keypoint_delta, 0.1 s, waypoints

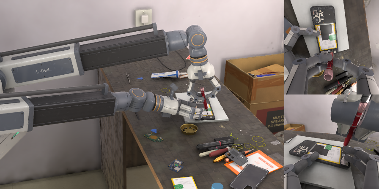R 210 846 1526, 94 26 21, 26 -15 -95, 60, tips 0 -39 137, 12 38 139, -12 38 139. L 228 790 1496, 19 98 1, 97 -19 -15, 0, tips 0 11 129, 12 -6 130, -12 -7 130. Camera 875, 0 46 89, 100 -1 0

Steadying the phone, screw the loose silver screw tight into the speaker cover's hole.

R500501501501502502501500493t500498500i500500500m500500500 L500501499497501502505499501t500498499i500501500m500502499
